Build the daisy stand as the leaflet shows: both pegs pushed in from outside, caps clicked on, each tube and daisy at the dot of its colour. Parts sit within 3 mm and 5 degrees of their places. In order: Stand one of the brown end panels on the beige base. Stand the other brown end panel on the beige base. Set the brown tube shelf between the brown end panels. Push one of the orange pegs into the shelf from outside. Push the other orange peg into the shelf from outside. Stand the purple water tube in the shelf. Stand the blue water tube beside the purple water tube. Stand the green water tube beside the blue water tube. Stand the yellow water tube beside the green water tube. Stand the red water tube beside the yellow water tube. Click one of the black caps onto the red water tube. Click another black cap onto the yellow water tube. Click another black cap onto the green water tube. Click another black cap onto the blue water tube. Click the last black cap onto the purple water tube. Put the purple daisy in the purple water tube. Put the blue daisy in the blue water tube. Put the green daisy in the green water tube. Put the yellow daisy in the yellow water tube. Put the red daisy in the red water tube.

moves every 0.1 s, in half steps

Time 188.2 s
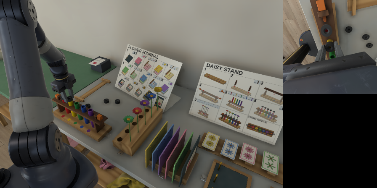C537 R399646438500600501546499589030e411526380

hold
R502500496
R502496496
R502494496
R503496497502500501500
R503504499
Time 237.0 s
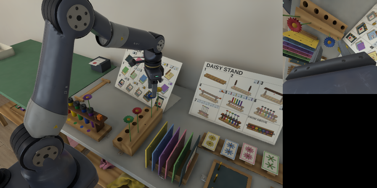C537 R506622419500600501478499598054e453524365

hold
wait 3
R496500498
hold
hold
hold
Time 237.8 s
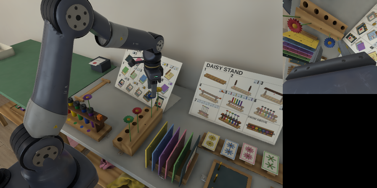C537 R505622419500600502478499598054e452524365

R499510497
R497520497
R496526498
R498526499500500500497
R499524497
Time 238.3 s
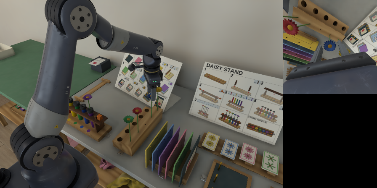C537 R505628419500600501478499598051e454525366

R499520497
R501512498501500498497
R500502500
R498498499500500500497
hold
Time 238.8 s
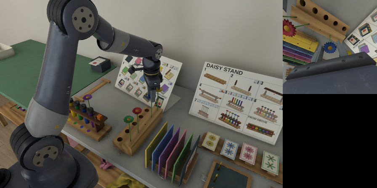C537 R505630419500600501478499598045e454526367

R501500498500500500497
hold
R499498497500500500497
hold
hold
hold
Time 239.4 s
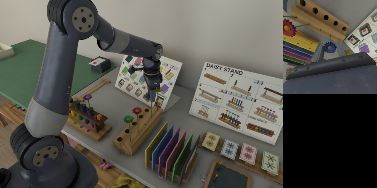C537 R505630418500600501478499598039e454526367

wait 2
R500500500500500500497
R500500500500500500496
R501498498500500500509
R499498497502500501497
hold
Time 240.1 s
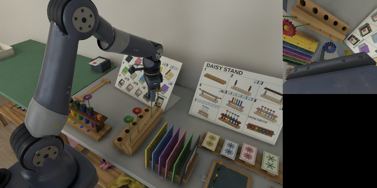C537 R505630419500600502478498598038e454526367

hold
R500482500
R500464500
R499450497
R499442497
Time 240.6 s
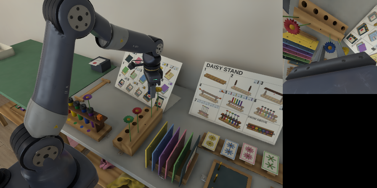C537 R505623419500600502478498598035e452524365

R498438499
R497438503
R483454510500504500500
R467470521500506500500
R447480536498508499500
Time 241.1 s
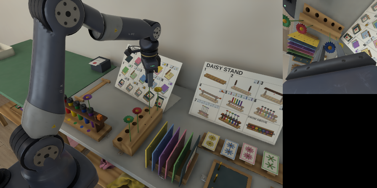C537 R501610421500600502481498598035e447521362

R431484544500512500500
R416484542500516500500
R406480536499518502500
R403478523499516502500
R399476511500516500500
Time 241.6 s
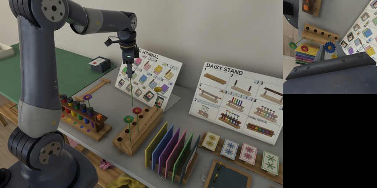C537 R478605431501600501495499600035e437518362

R399474497502514501500
R401474492501512503500
R401474487499512502500
R401474483500512500500
R401474481500514500500
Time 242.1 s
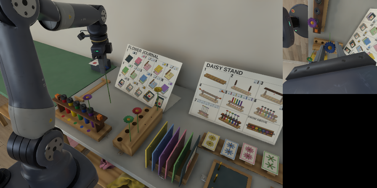C537 R450598429501600501507499600035e426514352

R404476480499514502500
R406476481499514502500
R409476483499512502500
R426482485499510502500
R446492488499508502500
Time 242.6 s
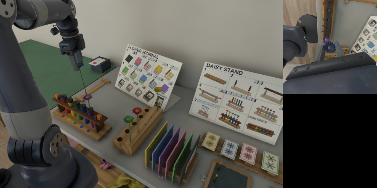C537 R425592424501600500520500598035e420513343

R468508493501506503500
R485518495
R496514498500500500500
hold
R500500500
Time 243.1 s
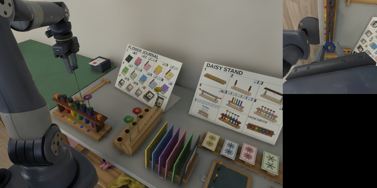C537 R421595424501600500522500598035e420512342

hold
hold
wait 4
R503506497503500503500
R504512495504500506500
R503516497
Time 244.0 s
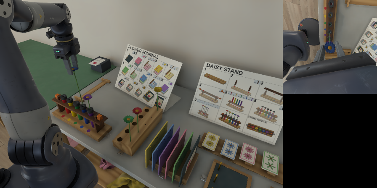C537 R421596423498600502522499598035e420512342

R501520498501500503500
R501524498
R501528498
R501542498
R500554500
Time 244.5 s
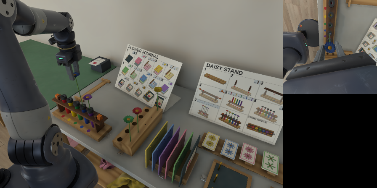C537 R421604423497600502522498598035e420513344

R500568500
R500574500
R501572498
R501562498
R501546498
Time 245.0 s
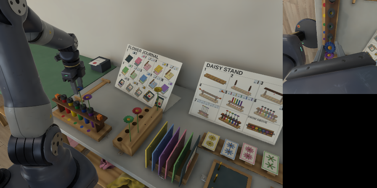C537 R420623423497600502522499598035e421515354

R501532498
R501522498
R501514498
R501506498
hold
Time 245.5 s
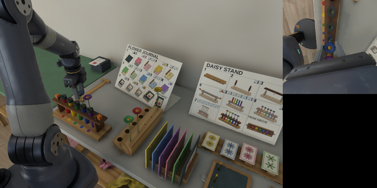C537 R420629423497600502522498598035e421515358

hold
R501502498500500500512
hold
hold
hold
R503490499
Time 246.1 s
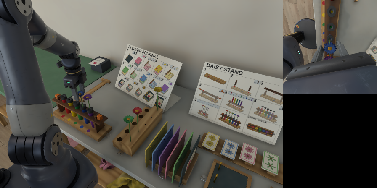C537 R420629423497600502522499598047e421516358

R503474499
R504464495
R510462491500498500500
R526470481500494500500
R545484467500490500500
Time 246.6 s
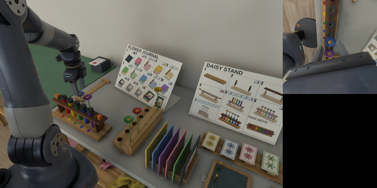C537 R423621421497600502520498598047e421514351

R563492455501488498507
R576494446499486497500
R583494440499484497500
R584496438501482498500
R586496437501482498500
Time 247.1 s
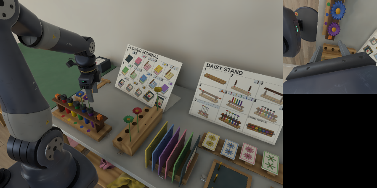C537 R443620407498600502506498600054e422512341

R586494437499482497500
R585494439499482497500
R585494439499482497500
R585494439499484497500
R583494440499484497500
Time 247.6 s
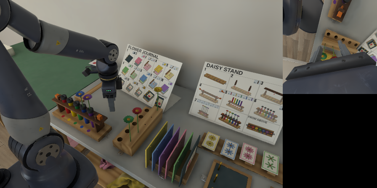C537 R464618392499600502491497600054e422512336

R573498447499484497500
R560502458499486497500
R543510471499492497500
R524520484499496497500
R509520493
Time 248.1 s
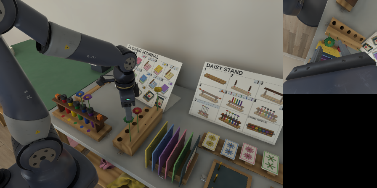C537 R481620381500600502479498598054e426512338

hold
hold
hold
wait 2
R502500501
hold
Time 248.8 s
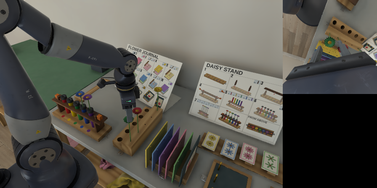C537 R481622381500600502479498598054e427512339

hold
hold
R500512500
R500524500
R500528500
R500526500500500500497
